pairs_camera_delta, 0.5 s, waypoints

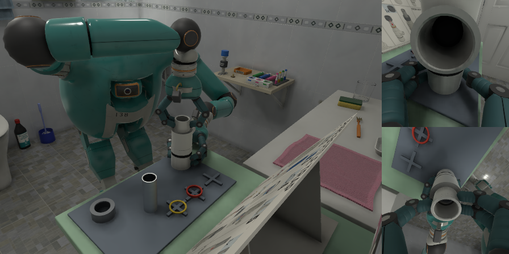R -22 -2 685, -4 86 50, -99 -10 10, 33, tips 0 -25 129, 12 24 130, -12 25 130. L -26 85 738, -33 60 -73, -94 -20 27, 50, tips 0 34 145, 12 -34 146, -12 -34 146. Camera 1254, 4 -88 -47

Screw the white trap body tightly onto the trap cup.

R: position x=+1 y=+1 z=+0 rotation rx=-2.1 ry=+53.9 rz=+29.8 grip=-15 thumb thumb_x=+0 thumb_y=+9 thumb_z=-4 index index_x=+0 index_y=-8 index_z=-2 middle middle_x=+0 middle_y=-8 middle_z=-3 | L: position x=+0 y=+2 z=+0 rotation rx=+0.3 ry=-0.2 rz=+0.0 grip=-15 thumb thumb_x=+0 thumb_y=-33 thumb_z=-11 index index_x=+0 index_y=+28 index_z=-8 middle middle_x=+0 middle_y=+29 middle_z=-8
